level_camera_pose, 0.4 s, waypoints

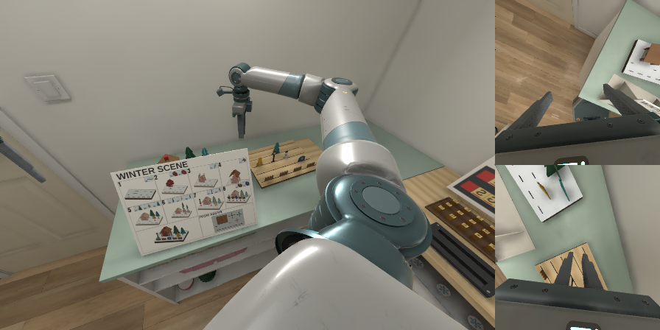R -26 454 680, 0 100 0, 19 0 98, 22. L -570 318 227, 0 100 -1, 61 1 79, 128. Base. Head -47 44. Camera 627, 0 70 72, 100 0 0
R494614420500600500519500598022 L358580307500600499561501579128 B500500500 E500500

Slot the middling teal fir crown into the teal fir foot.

R533624427500600500468500595022 E501500
